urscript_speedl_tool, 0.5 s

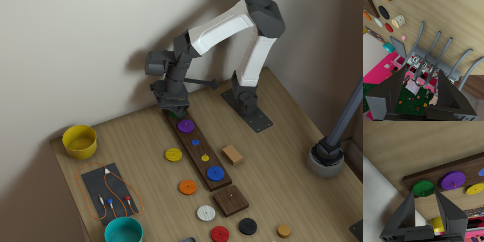R -15 1398 1266, -24 97 -9, 32 -1 -95, 49. L 348 1290 632, -71 71 3, 38 41 -83, 75. Camera 1433, 0 75 66, 100 0 0

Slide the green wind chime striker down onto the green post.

speedl(in_tool([0.001, 0.000, 0.004, -0.01, -0.01, -0.01]), a=5) # right
rq_move(45) # right
speedl(in_tool([0.000, 0.000, 0.000, 0.00, 0.00, 0.00]), a=5) # left
rq_move(0) # left
